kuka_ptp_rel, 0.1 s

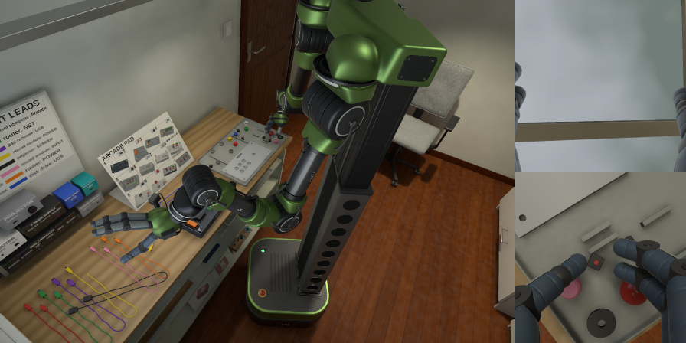R joints 87 13 56 0 -107 -40, 161 -573 63, 41 9 -91, 54 -83 16, 23, tips 0 -20 146, 12 20 147, -12 19 146. L joints 29 9 132 0 -98 0, 566 486 565, 87 48 -13, -11 -6 -99, 126, tips 0 75 145, 12 -74 147, -12 -74 147. Torso joints 825. Base. Camera 277 833 1184, -3 -70 -72, -100 -3 7

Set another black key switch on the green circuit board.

R: PTP_REL {A1 -0.01, A2 0.57, A3 -1.79, A4 0.00, A5 1.22, A6 0.00}
R: GRIP(22.4)
